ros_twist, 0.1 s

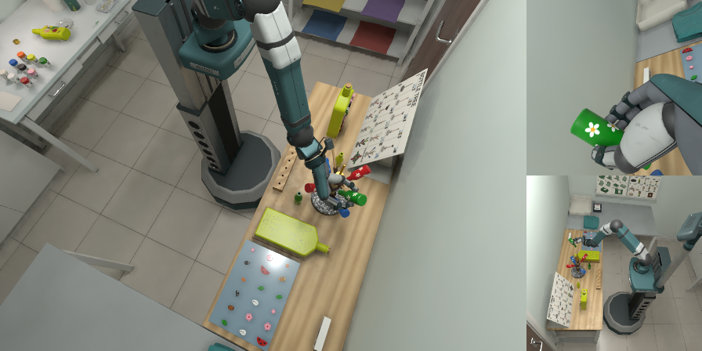R 658 -321 371, 93 14 -33, 1 -93 -36, 28, tips 16 24 124, 21 67 126, 4 67 125. Base. Camera 578 -659 1163, -21 34 -91, 91 42 -6

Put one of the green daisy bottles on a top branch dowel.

twist: {linear: {x: 0.105, y: -0.046, z: -0.065}, angular: {x: 0.82, y: -0.29, z: -0.40}}
gripper: {position: 0.013}
thumb: {thumb_x: 0.000, thumb_y: 0.000, thumb_z: 0.000}
index: {index_x: 0.000, index_y: 0.000, index_z: 0.000}
middle: {middle_x: 0.000, middle_y: 0.000, middle_z: 0.000}
cmd_vel: {linear: {x: 0.000, y: 0.000}, angular: {z: 0.00}}
